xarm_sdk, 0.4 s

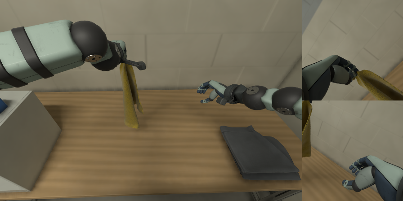R 576 -207 379, 27 44 -86, 94 8 33, 33, tips 12 16 104, 17 62 105, 3 62 105, -11 63 102. L 621 102 513, 50 3 -86, -86 -4 -50, 0, tips 10 -42 101, 19 -46 105, 1 -47 106, -11 -40 103. Base. Head 0 43. Camera 138 -1 766, 73 0 -69, 0 -100 0
right.set_servo_cartesian([576.4, -206.8, 378.6, 158.7, -23.2, 103.3])
right.set_gripper_position(351)
right.move_thumb(12.2, 16.5, 104.3)
right.move_index(17.4, 62.4, 105.2)
right.move_middle(3.3, 62.2, 105.3)
right.move_ring(-10.6, 62.7, 102.2)
left.set_servo_cartesian([621.3, 102.2, 513.0, -149.8, 0.0, -87.2])
left.set_gripper_position(0)
left.move_thumb(10.2, -41.7, 100.6)
left.move_index(18.6, -46.2, 105.1)
left.move_middle(1.0, -47.0, 105.5)
left.move_ring(-10.5, -40.2, 102.5)
base.move(0.0, 0.0, 0.0)
head.move(0.1, 43.1)

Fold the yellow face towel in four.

right.set_servo_cartesian([584.7, -165.4, 331.1, 158.5, -35.3, 109.5])
right.move_thumb(12.3, 16.2, 104.3)
right.move_index(17.4, 62.5, 105.2)
right.move_middle(3.3, 62.6, 105.3)
right.move_ring(-10.6, 62.8, 102.2)
left.set_servo_cartesian([621.4, 102.3, 513.1, -149.7, -0.1, -87.2])
left.move_thumb(17.5, -66.9, 83.8)
left.move_index(15.7, -25.7, 94.2)
left.move_middle(4.1, -34.4, 98.9)
base.move(0.1, 0.0, 0.0)
